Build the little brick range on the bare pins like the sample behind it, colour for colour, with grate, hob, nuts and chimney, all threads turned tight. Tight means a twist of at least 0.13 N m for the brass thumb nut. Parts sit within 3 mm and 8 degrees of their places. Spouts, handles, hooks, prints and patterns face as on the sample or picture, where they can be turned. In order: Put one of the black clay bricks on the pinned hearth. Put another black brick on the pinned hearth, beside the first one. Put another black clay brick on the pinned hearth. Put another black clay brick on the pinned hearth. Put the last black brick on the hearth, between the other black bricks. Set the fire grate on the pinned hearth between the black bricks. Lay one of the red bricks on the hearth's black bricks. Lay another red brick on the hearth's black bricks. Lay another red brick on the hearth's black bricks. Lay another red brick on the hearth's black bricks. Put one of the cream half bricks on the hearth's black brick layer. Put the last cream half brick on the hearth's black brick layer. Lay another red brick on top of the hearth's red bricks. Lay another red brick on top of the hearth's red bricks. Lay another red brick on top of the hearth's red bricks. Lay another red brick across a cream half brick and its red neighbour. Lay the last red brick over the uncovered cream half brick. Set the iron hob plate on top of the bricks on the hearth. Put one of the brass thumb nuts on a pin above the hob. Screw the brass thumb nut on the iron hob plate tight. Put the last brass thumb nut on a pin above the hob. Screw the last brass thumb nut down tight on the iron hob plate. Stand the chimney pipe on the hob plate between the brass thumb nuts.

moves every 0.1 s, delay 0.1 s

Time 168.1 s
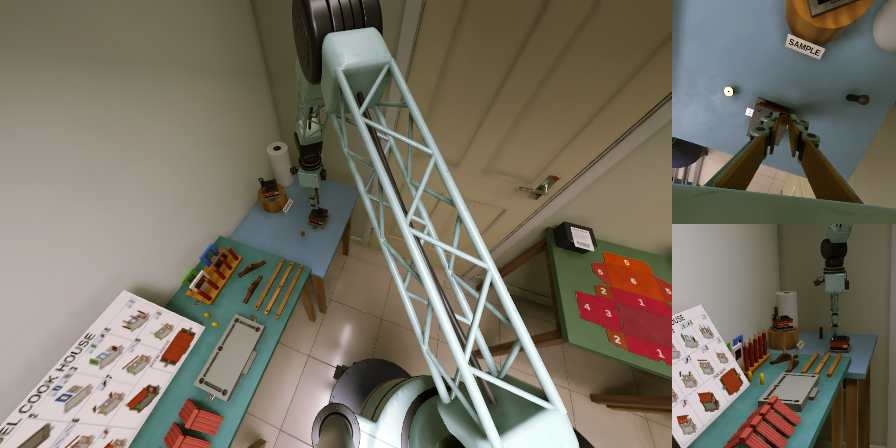C556 R472715430500600499515501599018e497535366

R500500501500502500510
R500500501500501500508
hold
hold
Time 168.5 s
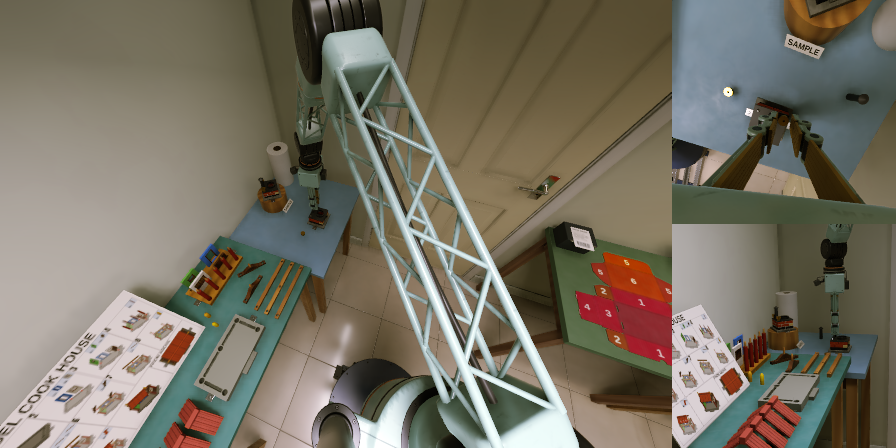C556 R472715430500600499515501599027e497535366

R500499500501501500500
hold
R499496499
R499491499500498500500
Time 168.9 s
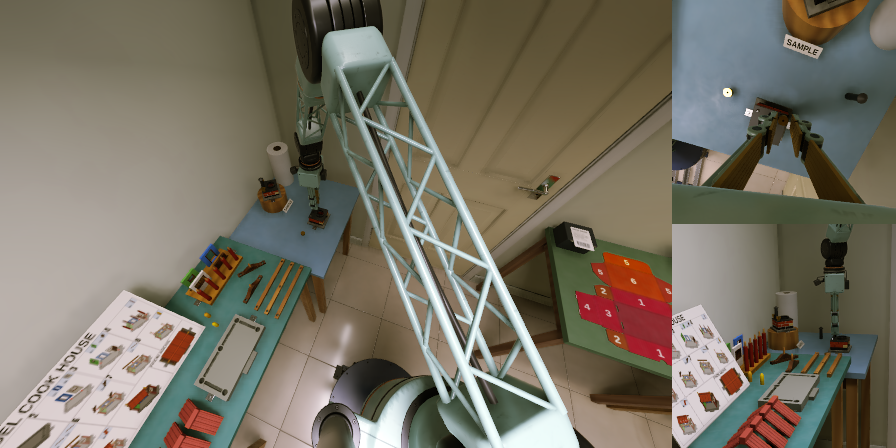C556 R472715430500600500516500599027e497534365

R499485497499495500507
R498487493499487500500
R496493490500478500500
R493498486500469500500
